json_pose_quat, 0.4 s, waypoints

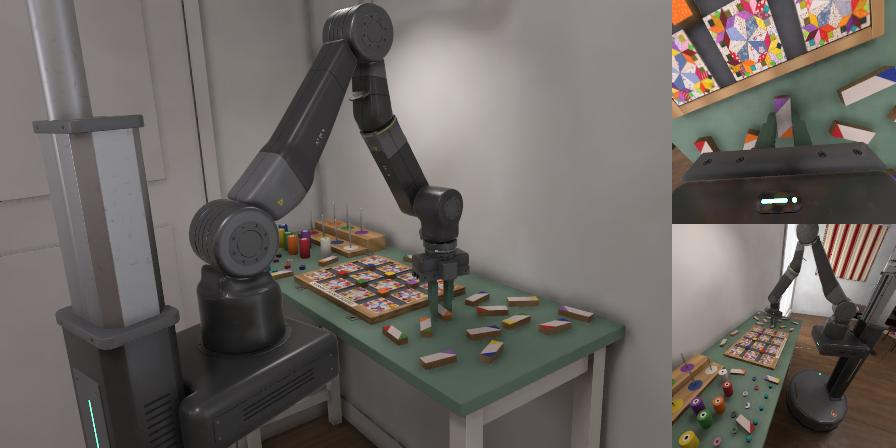R 465 -154 20, 0 0 -100, 84 -54 0, 21. Base. Camera -456 -707 478, 72 66 -24, 66 -75 -6
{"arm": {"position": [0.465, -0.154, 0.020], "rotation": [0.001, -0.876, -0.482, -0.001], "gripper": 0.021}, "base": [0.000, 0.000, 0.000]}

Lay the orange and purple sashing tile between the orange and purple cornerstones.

{"arm": {"position": [0.472, -0.132, 0.058], "rotation": [0.011, -0.922, -0.387, -0.004], "gripper": 0.000}}
